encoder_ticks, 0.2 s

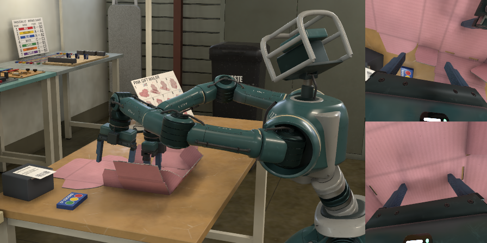R joints 104 -1 -116 59 -64 75 -129, 540 22 15, 1 0 -100, 5 -100 0, 105. L joints 101 27 -94 65 93 -88 -50, 608 184 93, 15 1 -99, -99 -3 -15, 100. Torso joints 245. Base. Camera -152 1648 660, 33 -91 -25, -94 -34 1
3232,2032,725,2720,1320,2905,579,105,3192,2353,973,2788,3101,1049,1475,100,245,0,0,2048

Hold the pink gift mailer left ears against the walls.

3212,2031,718,2717,1315,2887,574,105,3188,2350,973,2780,3101,1051,1472,100,244,0,0,2048
